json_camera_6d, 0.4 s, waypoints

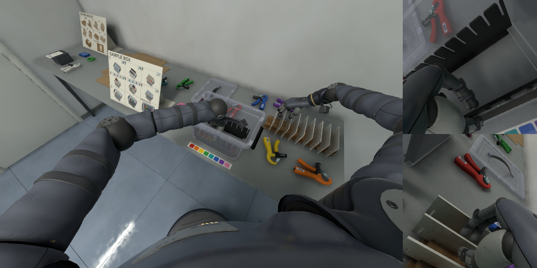R 449 -92 728, -1 58 81, -85 -43 30, 13, tips 15 32 124, 24 61 125, 6 61 125, -10 40 66, -22 39 59. L 74 14 661, -19 76 62, -42 51 -75, 12, tips 15 -28 125, 20 -53 124, 9 -57 125, -10 -40 66, -21 -39 59. Base. Camera 618, 0 -59 -81
{"right": {"position": [0.449, -0.092, 0.728], "rotation": [-0.528, 0.687, -0.499, -0.849, -0.434, 0.302], "gripper": 0.013, "thumb": [0.015, 0.032, 0.124], "index": [0.024, 0.061, 0.125], "middle": [0.006, 0.061, 0.125], "ring": [-0.010, 0.040, 0.066], "little": [-0.022, 0.039, 0.059]}, "left": {"position": [0.074, 0.014, 0.661], "rotation": [0.889, 0.400, -0.224, -0.419, 0.511, -0.750], "gripper": 0.012, "thumb": [0.015, -0.028, 0.125], "index": [0.020, -0.053, 0.124], "middle": [0.009, -0.057, 0.125], "ring": [-0.010, -0.040, 0.066], "little": [-0.021, -0.039, 0.059]}, "base": [0.000, 0.000, 0.000]}

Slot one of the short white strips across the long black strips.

{"right": {"position": [0.450, -0.092, 0.728], "rotation": [-0.520, 0.687, -0.507, -0.854, -0.424, 0.301], "gripper": 0.004, "thumb": [0.015, 0.037, 0.124], "index": [0.024, 0.057, 0.125], "middle": [0.006, 0.056, 0.125], "ring": [-0.010, 0.040, 0.066], "little": [-0.021, 0.039, 0.060]}, "left": {"position": [0.075, 0.013, 0.661], "rotation": [0.888, 0.402, -0.221, -0.420, 0.518, -0.745], "gripper": 0.012, "thumb": [0.015, -0.028, 0.125], "index": [0.020, -0.054, 0.125], "middle": [0.008, -0.055, 0.125], "ring": [-0.010, -0.040, 0.066], "little": [-0.021, -0.039, 0.060]}, "base": [0.000, 0.000, 0.000]}
